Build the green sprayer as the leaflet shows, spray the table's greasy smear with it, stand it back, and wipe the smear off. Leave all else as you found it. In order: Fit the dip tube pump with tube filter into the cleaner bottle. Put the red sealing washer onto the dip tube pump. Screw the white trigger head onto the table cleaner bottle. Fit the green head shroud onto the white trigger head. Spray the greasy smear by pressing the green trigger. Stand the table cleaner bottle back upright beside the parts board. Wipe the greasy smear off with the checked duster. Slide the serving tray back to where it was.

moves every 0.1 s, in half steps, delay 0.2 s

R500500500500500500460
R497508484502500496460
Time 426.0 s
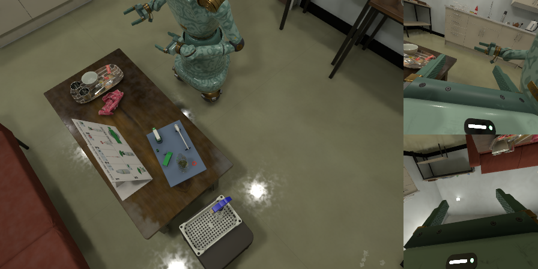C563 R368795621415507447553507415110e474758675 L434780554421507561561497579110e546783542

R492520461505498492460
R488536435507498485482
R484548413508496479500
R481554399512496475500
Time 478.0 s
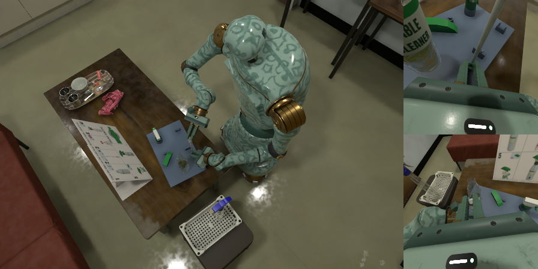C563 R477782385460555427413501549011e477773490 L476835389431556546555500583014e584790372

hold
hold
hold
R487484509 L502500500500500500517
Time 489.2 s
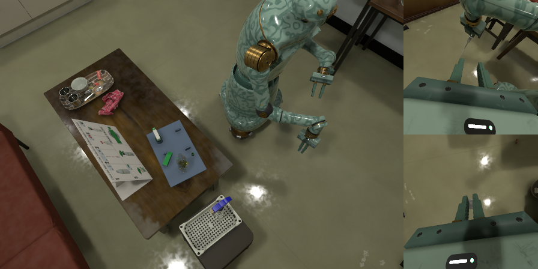C563 R629857394477593471437508577011e574797434 L655811460474556422405499531031e644793570

R351618567498580476500e393508566
R360596571496568478500e401498565
R366580574494560482500
R374564573493552485500
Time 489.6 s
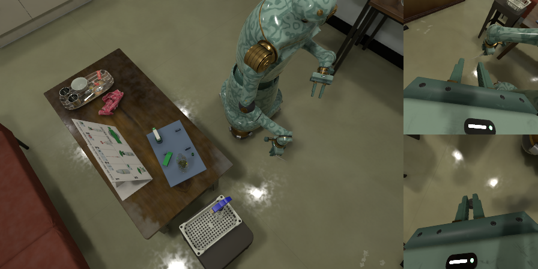C563 R595889407482598492507510599011e551801446 L654811460474556422405499531031e644793570

R384552573493544487500
R392542572493540491500
R402532569493536493500
R413524564493532493500
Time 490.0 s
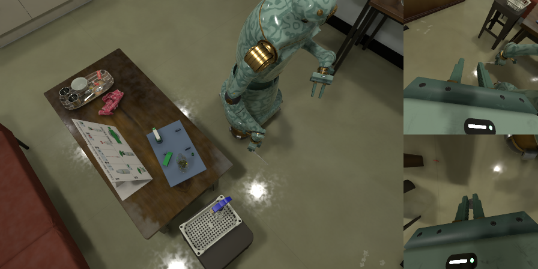C563 R568904423491599493548510587011e534797458 L654811460474556422405500531031e644793570

R425518557493526495500
R436512550496522496500
R447508541496518496500
R461504532496514496500
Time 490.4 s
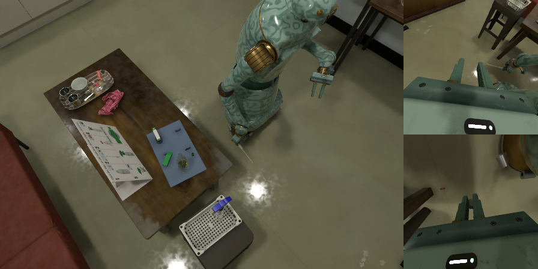C563 R548910437495599490568511572011e526793468 L654811460474556422405500531031e644793570

R474502522498510498500
R485502513
hold
hold
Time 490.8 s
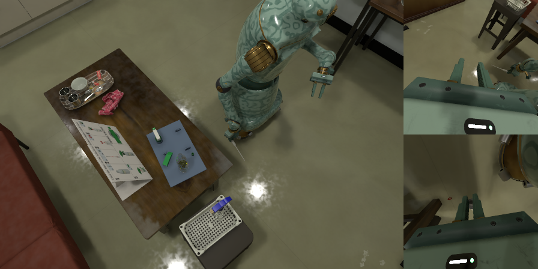C563 R539912444496599488576511564011e523791473 L654811460474556422405500531031e644793570

hold
hold
hold
hold
